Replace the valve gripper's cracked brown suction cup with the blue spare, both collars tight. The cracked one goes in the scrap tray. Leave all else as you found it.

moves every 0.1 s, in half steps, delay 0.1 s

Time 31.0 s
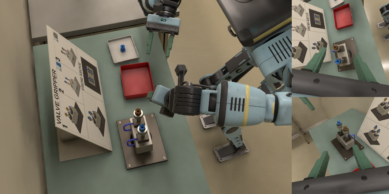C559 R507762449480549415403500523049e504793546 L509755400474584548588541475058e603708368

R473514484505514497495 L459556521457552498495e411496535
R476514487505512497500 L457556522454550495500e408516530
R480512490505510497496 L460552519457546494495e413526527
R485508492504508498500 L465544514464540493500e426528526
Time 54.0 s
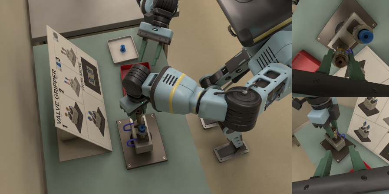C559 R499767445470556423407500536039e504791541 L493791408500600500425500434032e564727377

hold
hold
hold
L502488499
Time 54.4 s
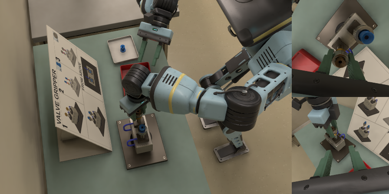C559 R499767445470556423407500536039e504791541 L493791408500600500425500433032e564726377

L502472499
L502460499e503492501
L502454499e504492500
L503448492497502504500e511482499
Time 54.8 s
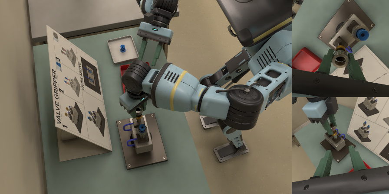C559 R499767445470556423407500536039e504791541 L493786408500600500425500433032e564725377

R499500498 L502446481491506509500e521474497
R499504489 L507464455478514519500e539480480
R500510476 L512484431470522530500e561490460
R499518456 L513494419464526537500e575498452
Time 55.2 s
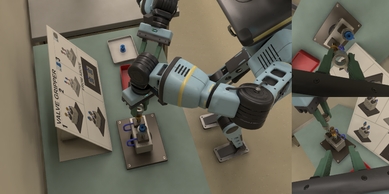C559 R498767443470555423407500537039e504791540 L494776401489599489421485440032e569721376

R496524440500502500500 L512496417462526538500e577506453
R494526430 L512494422462526538500e580516454
R495528427 L513496423462526536500
R496528429 L515494423462526536500
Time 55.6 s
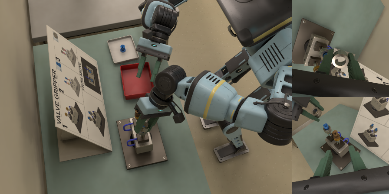C559 R497773430469556423407500537039e506792533 L497775383458585469421449466032e586722365

R496524435 L514492425465524534500
R498518453 L511494444473520528500
R497512470 L507494464481514520500
R498506486499500498500 L504496480489506510500
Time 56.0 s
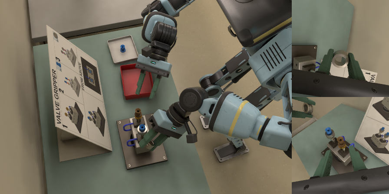C559 R497777418469556423407500537039e509791524 L500774369435565461432427493032e603730357

hold
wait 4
L499500498
hold
hold
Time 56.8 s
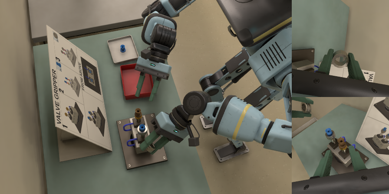C559 R496778417469556423407500537039e510791523 L500774367432562460434425496032e606733356

hold
R493504490
R486508480500502500500
R484510470
R483514468501502502500
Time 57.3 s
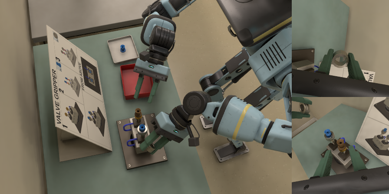C559 R495779414469556423407500538039e510791522 L500774367433562460434425496032e606733356

R485516472
R489514476 L500500500
R492514479
R493512481e499492494
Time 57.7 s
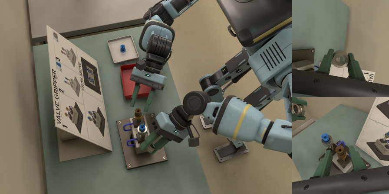C559 R491782408468556424408499539039e512789518 L500774367433562460434425496032e606733356

R497508488e497492499
hold
hold
R499500503500500500461
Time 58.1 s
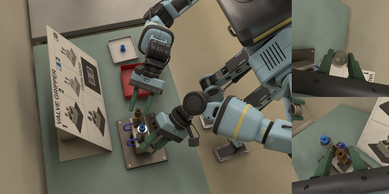C559 R491784406468556424408499539039e512788517 L500774367432562460434425496032e606733356

hold
R500500500
hold
hold
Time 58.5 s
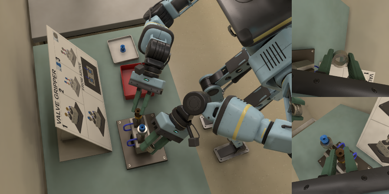C559 R491784406468556424408499539018e512788517 L500774367433562460434425496032e606733356

hold
hold
hold
R501500497
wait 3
R499488498
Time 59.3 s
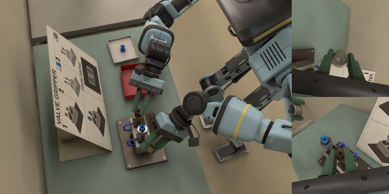C559 R491784406468556424408499539018e512788517 L500774367433562460434425496032e606733356

R500474500
R500456504
R500454518502500499500
R502476552504498498500
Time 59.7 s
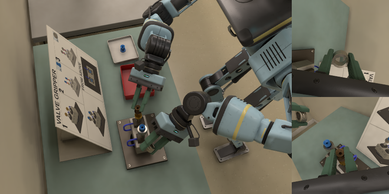C559 R491777406468556424408500539018e511785516 L500774367433562460434425496032e606733356

R502504590505494497500
R503526611507494497500
R501538616509494496500
R500552613510492498500
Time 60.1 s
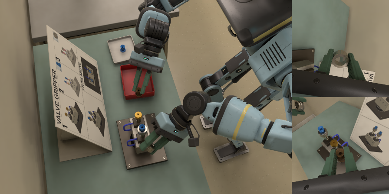C559 R491778426471559425407500536018e506788528 L500774367432562460434425496032e606733356

R497566607510492498500
R495580597509494496500
R491586590509494496500
R491582579507494497500
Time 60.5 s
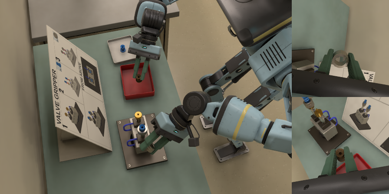C559 R491793448476565428405500531018e506798551 L500774367432562460434425496032e606733356

R492572568505494497500
R494554549504496498500
R497534530504498498500
R500516513
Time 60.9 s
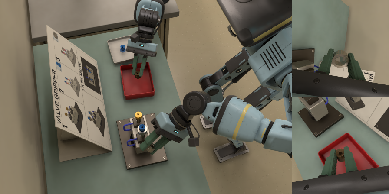C559 R489807461480568429404500528018e511804568 L500774367432562460434425496032e606733356

R500506504
hold
hold
R497514495
R498530490
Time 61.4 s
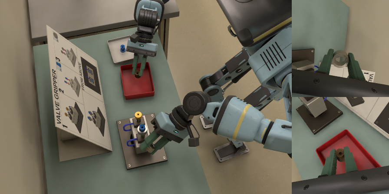C559 R489808462480568430404500528018e512804570 L500774367433562460434425496032e606733356

R498542492
R499546494
R499538498
R500526500500500500520
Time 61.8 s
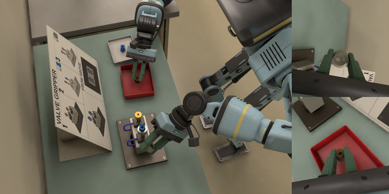C559 R488816461480568430404500528018e514808570 L500774367433562460434425496032e606733356

R500514500
hold
hold
hold
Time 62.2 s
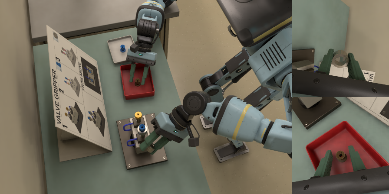C559 R488820461480568430404500528038e516809570 L500774367433562460434425496032e606733356

hold
R502486504
R502470510
R502448519
R501434530498502501500
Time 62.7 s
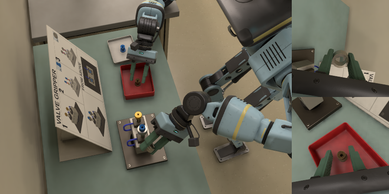C559 R489817461480568430404500528038e515808570 L500774367433562460434425496032e606733356

R496444557496504502500
R490464582496506502500
R483492601495510503500
R481510610493512503500
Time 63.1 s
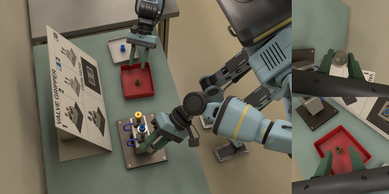C559 R488805473477567429405500530038e514803580 L500774367432562460434425496032e606733356

R480518613493512503500
R477520612493512503500
R479518601492510502500
R483516585494508501500e554444587
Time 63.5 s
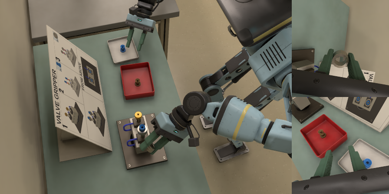C559 R483808498469562428408499539038e527799606 L500774367432562460434425496032e606733356

R488512563496506502500
R491506542496504502500
R496504520498502501500
hold
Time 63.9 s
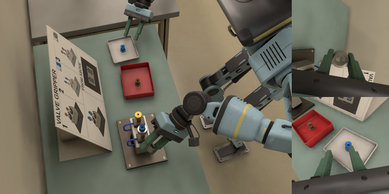C559 R481811513465558427410500544038e537789620 L500774367432562460434425496032e606732356

hold
hold
R490510493500504500500
R479518488500508500500
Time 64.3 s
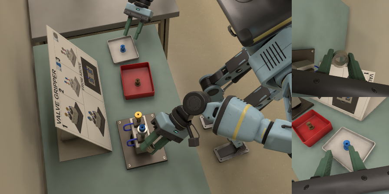C559 R480811513464558427410500544038e537788621 L500774367433562460434425496032e606732356

R470526483500510500500
R468530480500510500500
R475526479
R482520480500504500500
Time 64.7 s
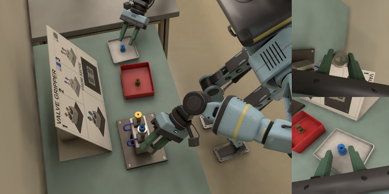C559 R474817509459558430413500550038e535796615 L500774367433562460434425496032e606732356

R487518482
R490516483
R495508489
hold
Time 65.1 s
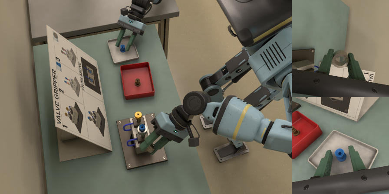C559 R471820506459558430414500551038e533801610 L500774367433562460434425496032e606732356

hold
R500500500500500500462
hold
hold
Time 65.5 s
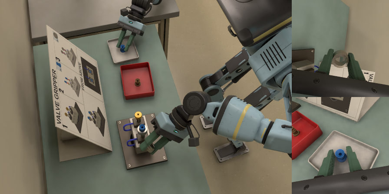C559 R471821505459558430414500551021e533801609 L500774367433562460434425496032e606732356

hold
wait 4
R499498503
hold
hold
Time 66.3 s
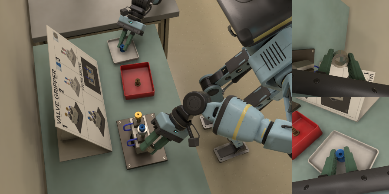C559 R471820505459559430414500551018e533801609 L500774367433562460434425496032e606732356

hold
R500484500
R500466500
R501448493
R503436483
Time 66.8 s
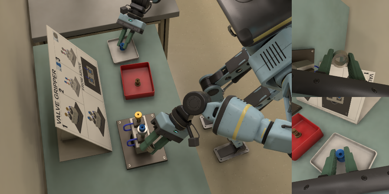C559 R471817505458558430414500551018e532800609 L500774367433562460434425496032e606732356

R508432456500498500500
R515434429500496500500
R521434408500496500500
R521434399500496500500
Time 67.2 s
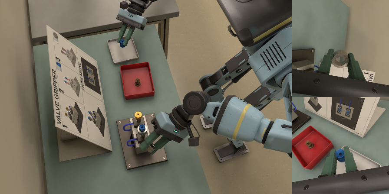C559 R473803496460558430413500550018e524800600 L500774367433562460434425496032e606732356

R523436394500496500500e435492389
R525438393498496501500
R529444392498496501500
R532452388500494500500
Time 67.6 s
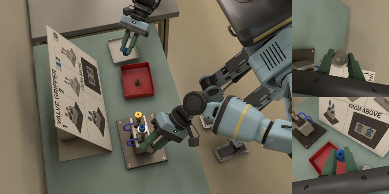C559 R478789473462558428412500547018e510799577 L500774367433562460434425496032e606733356

R533460383500494500500
R535470382500496500500
R538482383498496501500
R541490384498494501500
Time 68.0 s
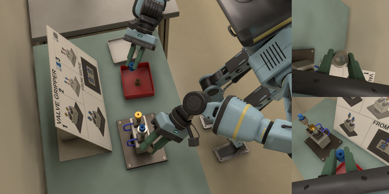C559 R485780448465559427410500543018e504794550 L500774367433562460434425496032e606733356

R540496393498494501500
R536500406500496500500
R525500431499496498500
R515500456
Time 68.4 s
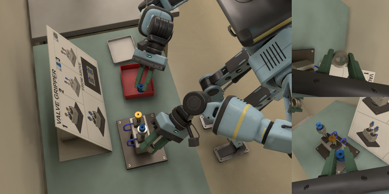C559 R494779424467559426408500540018e507790529 L500774367433562460434425496032e606733356

R506500480
R500500496498500501500
hold
hold
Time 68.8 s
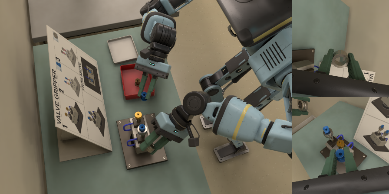C559 R496779418468558425408500539018e508789524 L500774367433562460434425496032e606733356

R496502486
R488502470
R482502453
R478504444
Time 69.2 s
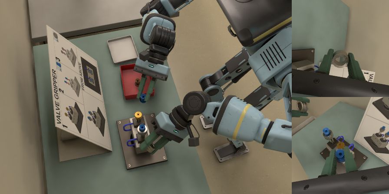C559 R495779415468558425408500539018e509788522 L500774367433562460434425496032e606733356

R482510453
R489514472
R495516489
R498518496500500500500
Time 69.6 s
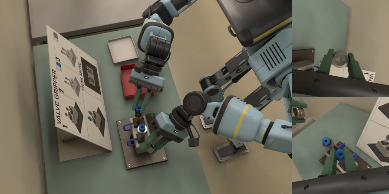C559 R491781406468558425408500539018e511785516 L500774367433562460434425496032e606733356

R498518501
R498516501
R500510500
hold
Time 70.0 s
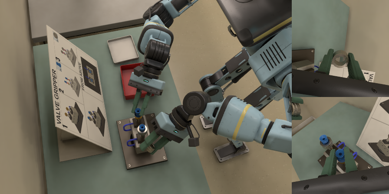C559 R490784405468558425408500539018e511786516 L500774367433562460434425496032e606733356

hold
R500500500500500500500
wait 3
R500500500500500500520
hold
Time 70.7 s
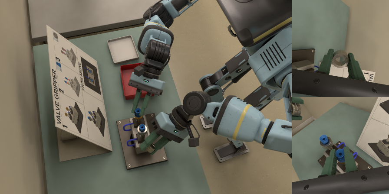C559 R490784405468558425408500539018e511787516 L500774367433562460434425496032e606733356

hold
hold
R502498504 L500500504502498499500
R506494513502500499500 L497500517508494494500
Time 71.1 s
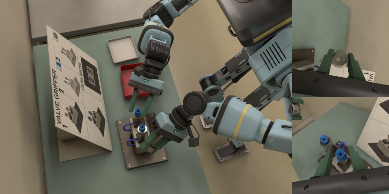C559 R490784405468558425408500539038e511787516 L500774367433562460434425496032e606733356

R509486524 L493498532517490483500
R514474540 L489498552526482475500
R517466554 L488498568531476468500
R514464568498498501500 L487498577536476463500
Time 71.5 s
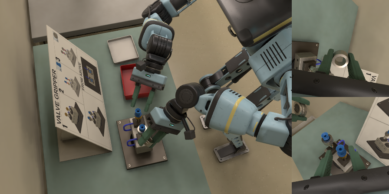C559 R492782409468558425408500539038e510787519 L499774372440571462428432485032e598726359

R513464580 L488500578538476462500
R513464589 L488502578537476465500e422480545
R514464591498498501500 L488502578537474465500e424494545
R513466584 L489504576537474465500e426500546
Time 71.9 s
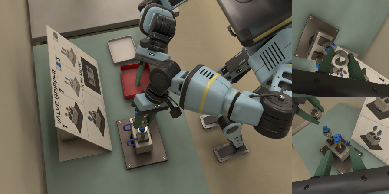C559 R496773427469557424408500538038e505788530 L496773391472593477419464453032e581718369

R510474573 L488504569531478468500e435508541
R506482550500500500500 L491504555524484476500e449520528
R505490529 L494504534517490485500e467532509
R503494512 L499502512e484524499
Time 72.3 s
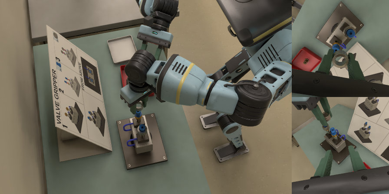C559 R498767443469556423407500538038e503788541 L493774405497600497424496435032e567720378

R501498502
L500500500500500500500
hold
hold
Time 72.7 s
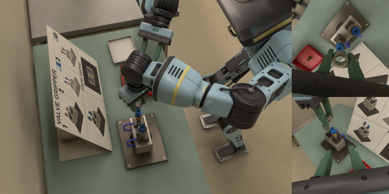C559 R499766444469556423407500538038e502788542 L493774407500600501425500433032e565723378

hold
hold
hold
L501498502
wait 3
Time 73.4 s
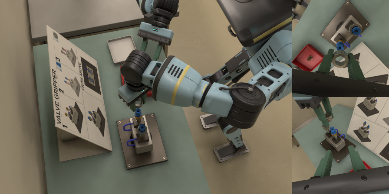C559 R499766444469556423407500538038e502788542 L493774407500600500425500434032e565723378

L498514501
L498530501499500498500e494518496
L498544501
L498548501
